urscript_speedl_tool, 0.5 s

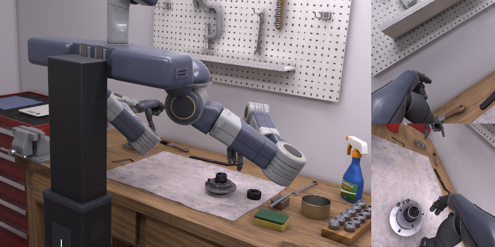R 199 558 1587, 0 100 0, -23 0 97, 58, tips 15 10 125, 24 83 125, 6 83 126, -10 40 66, -22 39 59. L -79 516 1980, 52 78 33, -55 61 -57, 69, tips 15 10 123, 15 -104 124, 6 -43 75, -10 -41 67, -21 -39 59. Base. Camera 677, 1 26 97, 100 -4 0

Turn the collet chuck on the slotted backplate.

speedl(in_tool([0.074, 0.042, -0.007, 0.00, 0.00, 0.00]), a=5) # right
rq_move(101) # right
set_thumb([0.000, 0.000, 0.000]) # right
set_index([0.000, 0.000, 0.000]) # right
set_middle([0.000, 0.000, 0.000]) # right
set_ring([0.000, 0.000, 0.000]) # right
set_little([0.000, 0.000, 0.000]) # right
speedl(in_tool([-0.001, 0.000, 0.000, 0.00, 0.00, 0.00]), a=5) # left
rq_move(72) # left
set_thumb([0.000, 0.000, 0.000]) # left
set_index([0.000, 0.000, 0.000]) # left
set_middle([0.000, 0.000, 0.000]) # left
set_ring([0.000, 0.000, 0.000]) # left
set_little([0.000, 0.000, 0.000]) # left
set_base([0.000, 0.000, 0.000])
